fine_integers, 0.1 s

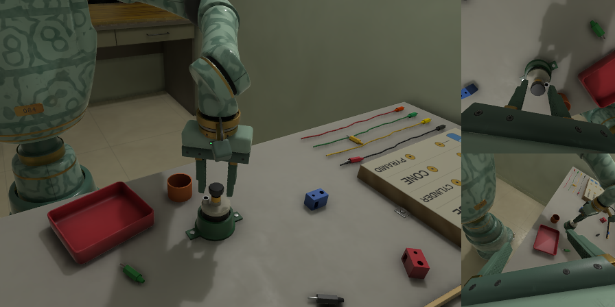R 435 -84 294, -19 72 -66, 72 56 41, 110. L 600 255 99, -1 1 -100, -64 -77 0, 40. Base. Camera 1016 7 484, -70 46 -54, 52 85 5
43525,-8371,29363,-9045,-23241,-9088,11000,60009,25482,9929,-29501,10643,131,4033,0,0,0

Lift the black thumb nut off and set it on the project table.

43525,-8367,29380,-9043,-23247,-9091,11000,59991,25553,9868,-26264,17114,116,4033,-12,-10,1
